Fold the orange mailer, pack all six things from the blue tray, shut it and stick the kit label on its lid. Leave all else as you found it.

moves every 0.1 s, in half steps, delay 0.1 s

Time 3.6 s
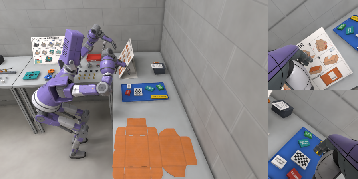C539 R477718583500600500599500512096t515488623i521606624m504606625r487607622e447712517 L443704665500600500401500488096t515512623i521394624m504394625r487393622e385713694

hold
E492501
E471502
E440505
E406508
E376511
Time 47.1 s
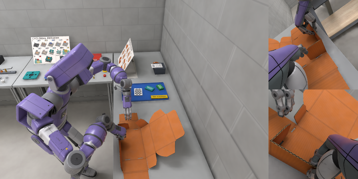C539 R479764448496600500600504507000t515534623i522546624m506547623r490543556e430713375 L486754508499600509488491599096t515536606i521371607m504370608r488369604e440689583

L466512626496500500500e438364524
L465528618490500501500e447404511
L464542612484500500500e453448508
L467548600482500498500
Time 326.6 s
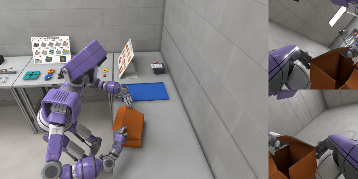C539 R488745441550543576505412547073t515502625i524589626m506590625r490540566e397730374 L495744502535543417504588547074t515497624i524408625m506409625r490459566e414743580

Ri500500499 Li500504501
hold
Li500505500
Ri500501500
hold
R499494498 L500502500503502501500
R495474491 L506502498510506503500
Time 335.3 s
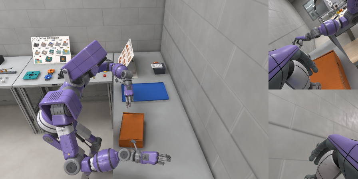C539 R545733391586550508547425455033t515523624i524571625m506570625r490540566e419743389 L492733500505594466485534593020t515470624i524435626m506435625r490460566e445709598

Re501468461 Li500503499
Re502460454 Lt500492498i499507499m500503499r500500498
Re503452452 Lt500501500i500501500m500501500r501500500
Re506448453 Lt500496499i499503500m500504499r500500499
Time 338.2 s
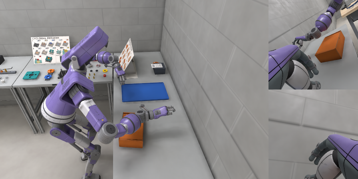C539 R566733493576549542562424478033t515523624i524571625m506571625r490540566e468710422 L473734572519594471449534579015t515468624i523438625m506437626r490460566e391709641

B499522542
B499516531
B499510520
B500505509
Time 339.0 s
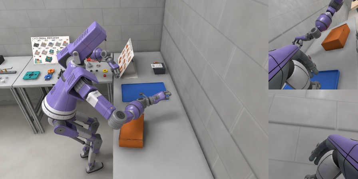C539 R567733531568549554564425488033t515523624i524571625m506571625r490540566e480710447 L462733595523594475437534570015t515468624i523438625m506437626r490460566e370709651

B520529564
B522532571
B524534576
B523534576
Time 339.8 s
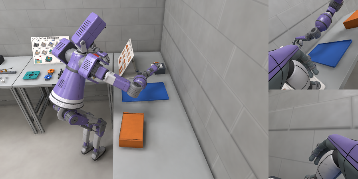C539 R551733633542550576564425514033t515523624i524571625m506571625r490540566e505710521 L430734651531594485415534540015t515468624i523438625m506437626r490460566e324709666

B510513532
B505507517
hold
hold
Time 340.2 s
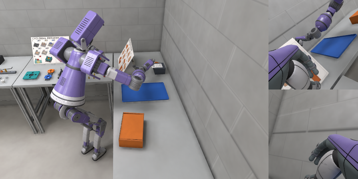C539 R545733647538550578563424517033t515523624i524571625m506571625r490540566e506710533 L424734657532594487413534535015t515468624i523438625m506437626r490460566e316709667

hold
hold
hold
hold
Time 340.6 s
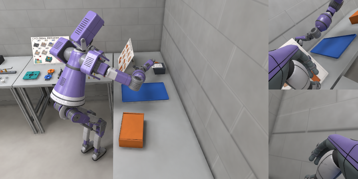C539 R545733646538549578563424517033t515523624i524571625m506571625r490540566e506710532 L424734657532594487413534535015t515468624i523438625m506437626r490460566e316709667

hold
R504518514
R506538531
R509558546
R513568554
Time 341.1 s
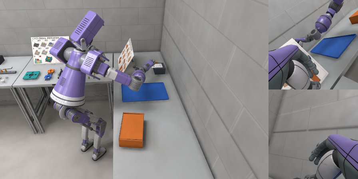C539 R546738650537549578563425517033t515523624i524571625m506571625r490540566e504715539 L424734657532594487413534535015t515468624i523438625m506437626r490460566e316709667

R513570554
R512566553e481536572
R512554553
R513538551
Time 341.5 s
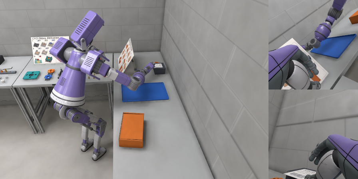C539 R549752662537549579563424517033t515523624i524571625m506571625r490540566e500723553 L424733657531594487413534535015t515468624i523438625m506437626r490460566e316709667

R511524547500500500500
R511512544
R509506540
R507502533
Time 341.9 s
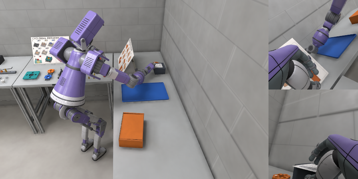C539 R551756672537549579563424517033t515523624i524571625m506571625r490540566e497725565 L424734657531594487413534535015t515468624i523438625m506437626r490460566e316709667

R505502519
hold
hold
hold
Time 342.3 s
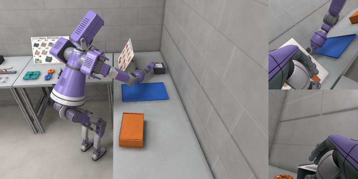C539 R552757675537549579563424517033t515523624i524571625m506571625r490540566e496725568 L424734657532594487413534535015t515468624i523438625m506437626r490460566e316709667

hold
hold
R501500498
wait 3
Rt500505500i500496500m500496500
hold
Ri500496500m500496500
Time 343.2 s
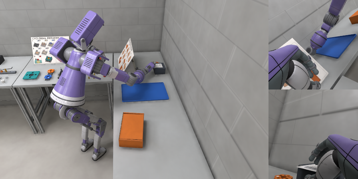C539 R552757675537549579563424517029t515525624i524569625m506569625r490540566e496725568 L424734657532594487413534535015t515468624i523438625m506437626r490460566e316709667

Rt500504500i500496500m500496500
Ri500496500m500496500
Rt500503500i500496500m500496500
Rt500503500i500496500m500495500
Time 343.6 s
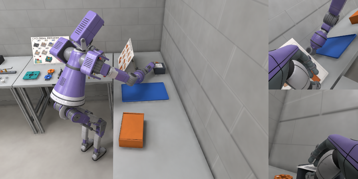C539 R552757675537549579563424517019t515530624i524564625m506564625r490540566e496725568 L424734657532594487413534535015t515468624i523438625m506437626r490460566e316709667

Rt500503500i500496500m500496500
Rt500503500i500496500m500495500
Rt499503500i500496500m500501500
Rt499504500i500496500m500501500
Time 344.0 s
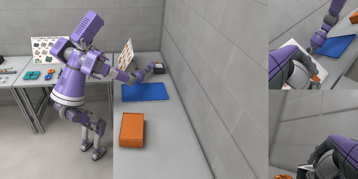C539 R552756675537549579563424517012t516533624i524559625m506560626r490540566e496725568 L424734657532594487413534535015t515468624i523438625m506437626r490460566e316709667

Ri500496500
Rt500504500i500495500
Rt500504500i500495500
Rt500504500i500495500
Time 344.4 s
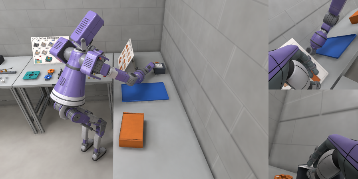C539 R552757675537549579563424517006t515537624i524554625m506561625r490540566e496725568 L424734657532594487413534535015t515468624i523438625m506437626r490460566e316709667

Rt500504500
Rt501502499i499498499m500498499
Rt501508497i498496498m500496498r500500498
Rt502513495i498493497m499493497r500500497
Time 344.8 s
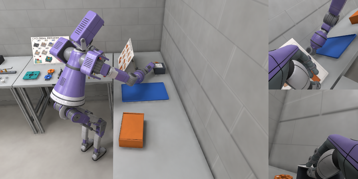C539 R552757675537549579563424517003t515538624i524552626m506561625r490540566e496725568 L424734657532594487413534535015t515468624i523438625m506437626r490460566e316709667

Rt501511496i498494498
Rr500500497
Rt502511496i498493497m500493497r500500497
Rt502512495i498492496
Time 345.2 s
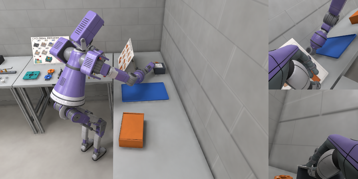C539 R552756675537549579563424517000t515541623i523552626m506560625r490540562e496725568 L424734657532594487413534535015t515468624i523438625m506437626r490460566e316709667

Rt502513495m500492497r500500497
Ri498491496
Rm499493497r500501497
hold
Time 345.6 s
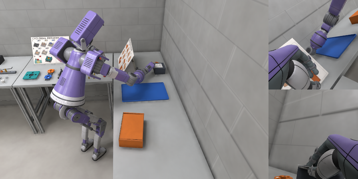C539 R552756675538549579563424517000t515542623i524552625m506559625r490541558e496725568 L424734657532594487413534535015t515468624i523438625m506437626r490460566e316709667

hold
Rr500501498
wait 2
Rr500501499
R501502498
R500498497
R500488497
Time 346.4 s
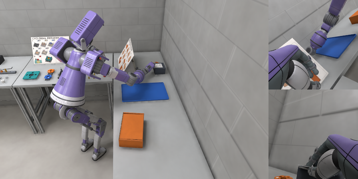C539 R552756675538549579563424517000t515542623i524552625m506558624r490543555e496725568 L424734657532594487413534535015t515468624i523438625m506437626r490460566e316709667

R498478496
R496464492i497490496m500497499
R494454488t502510496i498491497m500498500
R497440485t502507498i499493498m500499500e526472464
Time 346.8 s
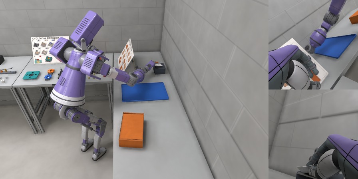C539 R552749673537549579563424517000t514542623i523551625m506557624r490543555e499723563 L424733657532594487413534535015t515468624i523438625m506437626r490460566e316709667

R498430480e530466460
R498430470t502508497i498494497e529464451
R498434455t502508497e525464440
R500444436
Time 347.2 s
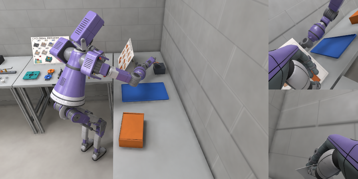C539 R551735667538549578563424517000t515542623i524551625m506557624r490543555e504716553 L424733657532594487413534535015t515468624i523438625m506437626r490460566e316709667

R502456420t502510497i498493497m500497499
R504468408t502511496i498492497m500496498
R505470401t502512495i498491496
R505474404i497490496m500495498
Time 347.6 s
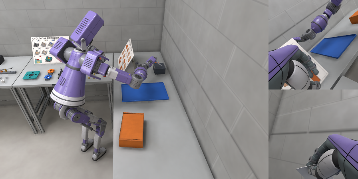C539 R552727649538549578563424517000t515543623i524551625m506557624r490543555e506709535 L424734657532594487413534535015t515468624i523438625m506437626r490460566e316709667

R505478417
R504486444
R501494473
Rt503508497i499493497m500498499
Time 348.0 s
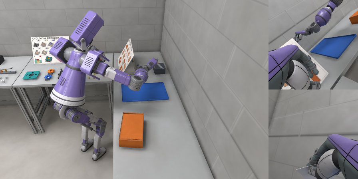C539 R552724637537549579563424517000t514542623i522550625m506557624r490543555e505703523 L424733657532594487413534535015t515468624i523438625m506437626r490460566e316709667

hold
hold
B499499498
B497496491
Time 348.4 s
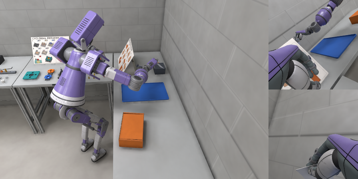C539 R552724636537549579563424517000t514542623i523550625m506557624r490543555e505703523 L424734657532594487413534535015t515468624i523438625m506437626r490460566e317709667

B494491481
B491487471
B488482461
B486478452
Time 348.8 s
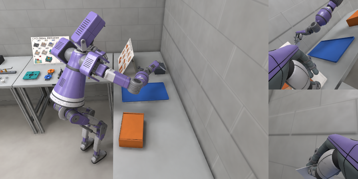C539 R559724618543549575564424512000t514542623i523550625m506557624r490543555e504703508 L433734648530594485416534541015t515468624i523438625m506437626r490460566e326709666

B483475444
R501500498 B480472437
B478469430
B476467425
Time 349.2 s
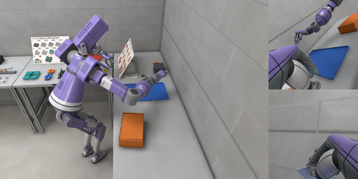C539 R570724573556549567565424501000t514542623i523550625m506557624r490543555e496703475 L451734625527594479424534556015t515468624i523438625m506437626r490460566e350709662

B475465421
B474464419
B473463415
B472463415
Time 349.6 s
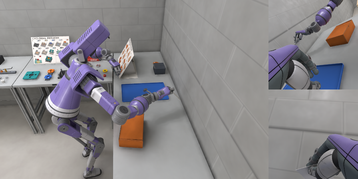C539 R572724512570549552564424486000t514542623i523550625m506557624r490543555e477703434 L468734590522594474439534572015t515468624i523438625m506437626r490460566e378709650

B472463414
B473464416
B475466421
B476467425
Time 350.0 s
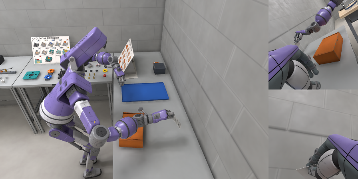C539 R559724451580549534559424471000t514542623i523550625m506557624r490543555e448703398 L477734552515594469458534584015t515468624i523438625m506437626r490460566e403709631

B478469431
B480472438
B483476446
B486480453
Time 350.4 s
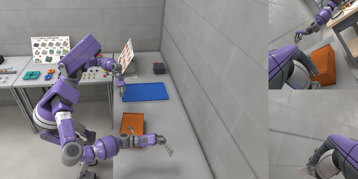C539 R539724407585549519552424461000t514542623i523550625m506557624r490543555e420703375 L477734521509594467474534591015t515468624i523438625m506437626r490460566e419709612

Rt504508497 B489484463
B492488473
B495492482
hold
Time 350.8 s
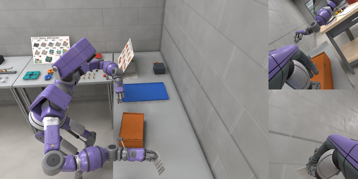C539 R527724388586549511549424456000t515542623i523550625m506557624r490543555e406703367 L475733507506594467482534592015t515468624i523438625m506437626r490460566e425709603

hold
hold
hold
hold
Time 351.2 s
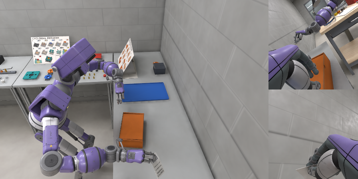C539 R527724389586549511549424456000t515542623i523550625m506557624r490543555e406703367 L475734508506594466482534592015t515468624i523438625m506437626r490460566e425709603

R484500522506492500500
R469500546511484501500 L502500499
R455500568515476501500 L511502496504502501500
R450502578520472502500t503509497i498493497 L525504492506504500500
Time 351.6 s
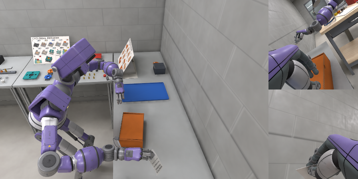C539 R521724397585548523553428456000t515542623i523550625m506557624r490543555e403701366 L476734507506594467483533593016t515468624i523438625m506437626r490460566e426710602

R449502581522472503500 L547510484513508500500
R448502583522470503500t503511497i498492497m499497499 L564514478517512501500
R448502583522470501500t504512496i498491496m499496498 L581514470522514501500
R448502583522470501500t504513495i498490496 L590516467526516502500
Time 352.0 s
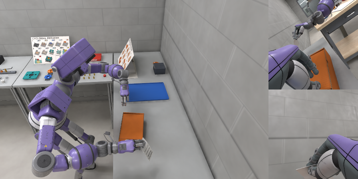C539 R510724415577544546563435458000t515542623i523551625m506557624r490543555e398700364 L488736503503597478490523597016t515468624i523438625m506437626r490460566e441715591

R450502582522470501500m500495498e493498498 L594518466526516502500
R452502582520472502500e496506501 L590518467525516500500
R459502584518474502500 L577514472521514499500
R466506586515478501500t503510496i497491496m500497499 L558510478516510499500
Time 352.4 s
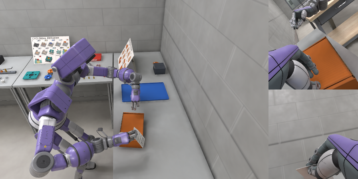C539 R500725433565537566572442462000t515542623i524550625m506557624r490543555e397701365 L506740497500600494501506600016t515468624i523438625m506437626r490460566e458713572

R479508587511484501500t503509497i498492497m500498499 L538508487512506498500
R489510586506492500500t503508498 L521504493
R498510587503496501500 L509502497502500499500
R505510583t503509497i497493497 L503502501
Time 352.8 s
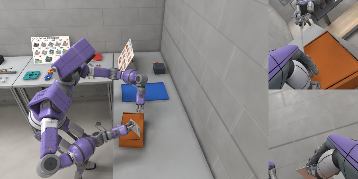C539 R497726451560534573575444464000t515541624i524550625m506557624r490543555e403712369 L512741496500600500504500600016t515468624i523438625m506437626r490460566e462711566

R506510574e545546533
R505510559e537536530
R502506531e520518516
R500502513
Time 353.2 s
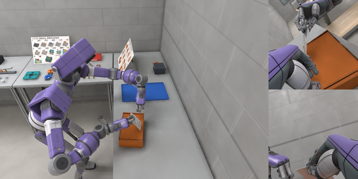C539 R498728463560534573575444465000t515542624i523550625m506557624r490543555e410720375 L512741496500600500504500600016t515468624i523438625m506437626r490460566e462711566

hold
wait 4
R502500499
L501500502
hold
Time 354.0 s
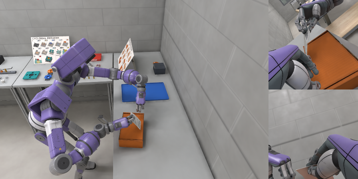C539 R498728463560534573575444465000t515542624i523550625m506557624r490543555e411720375 L512741496500600500504500600016t515468624i523438625m506437626r490460566e462711566

hold
hold
R498510501
R496522501
R494532502501500502500
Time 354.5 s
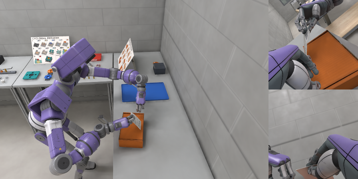C539 R498730464560534573575444465000t515542624i523550625m506557624r490543555e410721376 L512741496500600500504500600016t515468624i523438625m506437626r490460566e462711566

R490536501501500504500
R485538501501500508500
R484536501500500513500
R484536501501500515500
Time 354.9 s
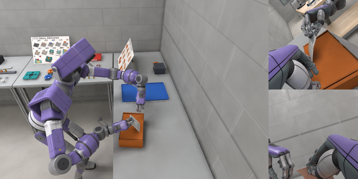C539 R495737464558536573577448464000t515542624i523550625m506557624r490543555e408723376 L512741496500600500504500600016t515468624i523438625m506437626r490460566e462711566

R482536502501500515500e497496497
R482540502501498516500
R485538501501498516500
R487536500501500515500
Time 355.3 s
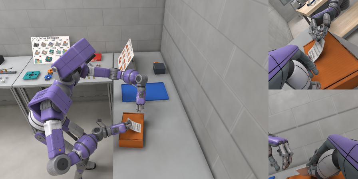C539 R492745464553542574583457464000t515542624i523550625m506557624r490543555e407723376 L512741496500600500504500600016t515468624i523438625m506437626r490460566e462711566

R489528499500500513500
R494516500
hold
hold
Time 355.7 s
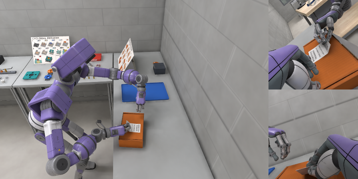C539 R490750464550545574586463464000t514542624i523550625m507558624r490543555e406723376 L512741496500600500504500600016t515468624i523438625m506437626r490460566e462711566

hold
L498506475
L495514449
L493518422
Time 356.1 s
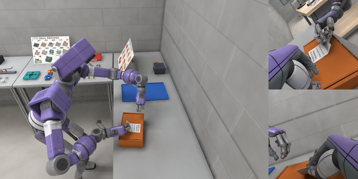C539 R490750464550545574586463464000t514542624i523550625m507558624r490543555e406723376 L511742493500600500504500600016t515468624i523438625m506437626r490460566e463712563

L492520414
L493520411
L493520418e513502445
L493522424
